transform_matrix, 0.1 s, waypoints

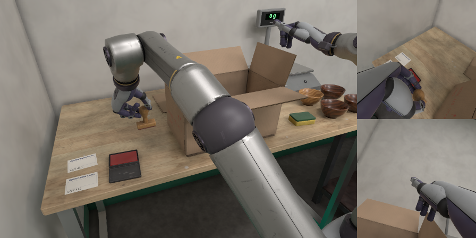R 459 -291 1254, 80 6 -60, 57 -40 72, 0, tips 71 105 88, 24 55 108, 5 56 113, -12 51 107. L 647 151 1116, 2 -66 -75, -68 -56 48, 24, tips 17 -31 136, 24 -71 138, 5 -72 137, -11 -28 71. Camera 75 493 1462, 66 -56 -51, -67 -75 -4
right matrix: 0.196 0.567 0.800 0.459 0.914 -0.402 0.060 -0.291 0.356 0.719 -0.597 1.254; gripper: 0.000; thumb: 0.071 0.105 0.088; index: 0.024 0.055 0.108; middle: 0.005 0.056 0.113; ring: -0.012 0.051 0.107
left matrix: 0.734 -0.679 0.015 0.647 -0.501 -0.555 -0.664 0.151 0.460 0.480 -0.747 1.116; gripper: 0.024; thumb: 0.017 -0.031 0.136; index: 0.024 -0.071 0.138; middle: 0.005 -0.072 0.137; ring: -0.011 -0.028 0.071

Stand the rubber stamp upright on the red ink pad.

right matrix: 0.197 0.567 0.800 0.460 0.914 -0.402 0.060 -0.291 0.356 0.719 -0.597 1.253; thumb: 0.071 0.106 0.088; index: 0.024 0.056 0.107; ring: -0.013 0.052 0.107
left matrix: 0.726 -0.688 0.014 0.684 -0.509 -0.551 -0.661 0.174 0.463 0.472 -0.750 1.070; gripper: 0.010; thumb: 0.018 -0.045 0.133; index: 0.023 -0.063 0.136; middle: 0.005 -0.065 0.135
